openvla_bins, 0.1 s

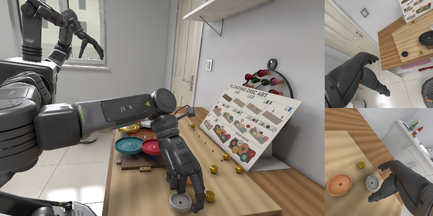R 50 205 435, -7 96 27, 57 26 -78, 94, tips 15 -8 124, 24 101 126, 6 101 126, -10 40 66, -21 39 60. L -414 -297 1017, -7 96 27, -89 7 -46, 96, tips 15 12 123, 21 -106 124, 4 -106 125, -13 -107 122, -28 -104 102. Base. Camera 372, 7 -96 -27

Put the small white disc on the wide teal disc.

128 128 129 128 128 128 250 128 128 128 128 128 128 128 128 128 128 128 128 128 128 128 128 128 128 128 128 128 255 128 128 128 128 128 128 128 128 128 128 128 128 128 128 128 128 128 128
